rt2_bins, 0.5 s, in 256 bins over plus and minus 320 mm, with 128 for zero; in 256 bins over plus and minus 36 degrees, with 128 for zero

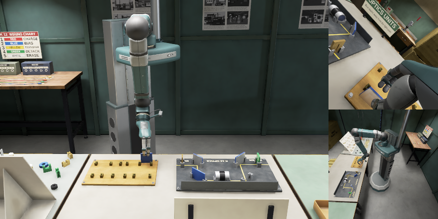R 362 -199 69, 4 -6 -100, 83 -56 7, 26, tips 15 26 124, 21 67 125, 5 67 125. Base. Camera 1389 -855 728, -75 56 -35, 60 80 -2

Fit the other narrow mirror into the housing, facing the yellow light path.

0 128 128 121 128 128 128 221 128 131 128 128 125 128 128 125 128 128 128 128
